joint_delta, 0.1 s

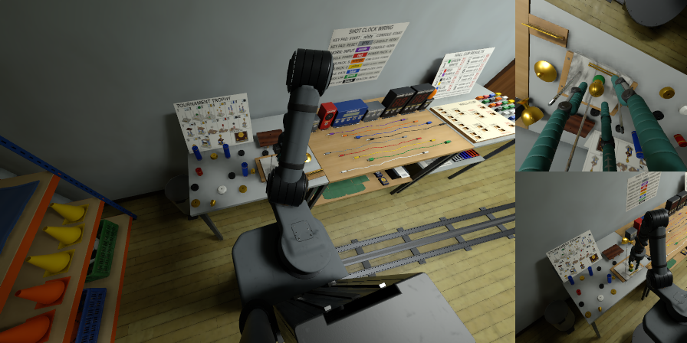R joints 2 26 26 139 0 9 -97, 474 -138 903, 12 -6 -99, -90 42 -13, 57. Torso joints 791. Base. Head -17 56. Camera 8 150 1613, 53 -16 -83, -29 -96 0

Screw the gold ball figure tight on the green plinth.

R497491508468427545485500 B500500500
